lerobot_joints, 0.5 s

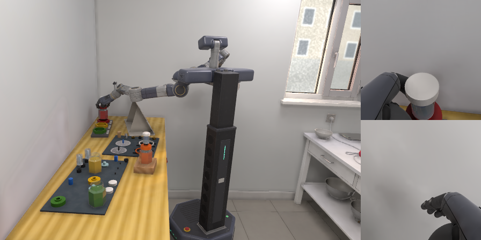R joints -36 103 47 110 -80 -115 -67, 416 -264 402, 0 0 -100, 100 0 0, 96, tips 15 -12 123, 21 106 124, 4 106 125, -13 107 122, -28 104 102. L joints 56 80 -88 51 38 -56 113, 661 588 155, 57 0 -82, 0 -100 -1, 52, tips 15 -13 124, 24 -80 126, 6 -81 125, -10 -43 55, -22 -42 50. Torso joints 637. Base. Camera -1477 1079 739, 83 -47 -30, -47 -88 6
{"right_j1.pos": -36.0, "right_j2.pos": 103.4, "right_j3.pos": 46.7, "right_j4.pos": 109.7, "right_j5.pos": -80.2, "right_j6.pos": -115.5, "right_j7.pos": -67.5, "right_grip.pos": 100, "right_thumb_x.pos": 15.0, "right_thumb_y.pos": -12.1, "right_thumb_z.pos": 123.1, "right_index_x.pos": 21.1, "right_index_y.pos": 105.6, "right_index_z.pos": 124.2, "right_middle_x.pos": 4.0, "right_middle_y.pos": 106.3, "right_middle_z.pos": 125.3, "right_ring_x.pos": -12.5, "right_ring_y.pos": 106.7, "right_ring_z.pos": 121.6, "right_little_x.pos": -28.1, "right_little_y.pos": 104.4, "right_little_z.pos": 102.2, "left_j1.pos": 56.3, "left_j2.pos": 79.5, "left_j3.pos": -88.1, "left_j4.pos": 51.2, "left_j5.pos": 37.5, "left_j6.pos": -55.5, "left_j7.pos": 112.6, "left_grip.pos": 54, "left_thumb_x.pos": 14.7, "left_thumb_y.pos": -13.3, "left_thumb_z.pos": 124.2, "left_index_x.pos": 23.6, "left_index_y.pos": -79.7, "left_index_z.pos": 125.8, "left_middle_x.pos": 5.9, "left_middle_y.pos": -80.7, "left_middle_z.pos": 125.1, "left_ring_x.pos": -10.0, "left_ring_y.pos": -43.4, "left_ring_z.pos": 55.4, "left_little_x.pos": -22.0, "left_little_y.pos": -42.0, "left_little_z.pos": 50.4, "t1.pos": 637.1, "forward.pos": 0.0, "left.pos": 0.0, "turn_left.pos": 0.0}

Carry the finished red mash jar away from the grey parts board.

{"right_j1.pos": -36.0, "right_j2.pos": 103.4, "right_j3.pos": 46.7, "right_j4.pos": 109.7, "right_j5.pos": -80.2, "right_j6.pos": -115.5, "right_j7.pos": -67.6, "right_grip.pos": 100, "right_thumb_x.pos": 14.9, "right_thumb_y.pos": -12.0, "right_thumb_z.pos": 123.1, "right_index_x.pos": 21.1, "right_index_y.pos": 105.6, "right_index_z.pos": 124.3, "right_middle_x.pos": 3.9, "right_middle_y.pos": 106.3, "right_middle_z.pos": 125.3, "right_ring_x.pos": -12.6, "right_ring_y.pos": 106.7, "right_ring_z.pos": 121.6, "right_little_x.pos": -28.2, "right_little_y.pos": 104.3, "right_little_z.pos": 102.2, "left_j1.pos": 55.5, "left_j2.pos": 77.8, "left_j3.pos": -88.5, "left_j4.pos": 49.7, "left_j5.pos": 35.9, "left_j6.pos": -54.9, "left_j7.pos": 113.3, "left_grip.pos": 39, "left_thumb_x.pos": 19.2, "left_thumb_y.pos": -46.3, "left_thumb_z.pos": 116.2, "left_index_x.pos": 21.9, "left_index_y.pos": -62.5, "left_index_z.pos": 123.2, "left_middle_x.pos": 5.4, "left_middle_y.pos": -64.2, "left_middle_z.pos": 120.8, "left_ring_x.pos": -10.1, "left_ring_y.pos": -43.6, "left_ring_z.pos": 55.3, "left_little_x.pos": -21.3, "left_little_y.pos": -41.1, "left_little_z.pos": 50.9, "t1.pos": 637.3, "forward.pos": 0.1, "left.pos": -0.1, "turn_left.pos": 0.0}
